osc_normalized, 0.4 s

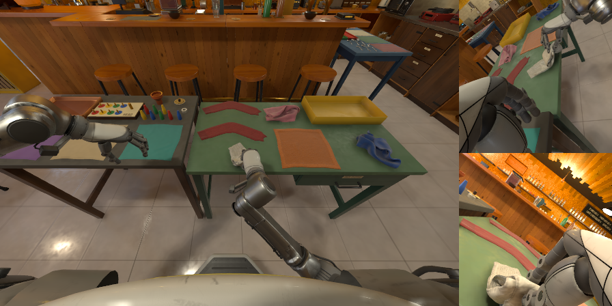R 537 -68 872, 53 2 -85, 85 4 53, 3, tips 16 38 136, 26 57 137, 6 58 137, -11 53 132. L 461 342 1000, 0 0 -100, -50 87 0, 69, tips 12 -8 134, 25 -94 135, 7 -93 135, -11 -94 131. Base. Head 0 50. Camera 130 2 1415, 64 0 -77, 0 -100 0

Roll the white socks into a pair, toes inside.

[0.097, 0.020, 0.049, -0.035, 0.406, 0.074, 1.00, 0.000, 0.000, 0.000, 0.000, 0.000, 0.000, 0.000, 0.000, 0.000, 0.000, 0.000, 0.000, 0.000, 0.000, 0.000, 0.000, 0.000, 0.000, -0.34, 0.000, 0.000, 0.000, 0.000, 0.000, 0.000, 0.000, 0.000, 0.000, 0.000, 0.000, 0.000, 0.000, 0.000, 0.000, 0.000, 0.000]
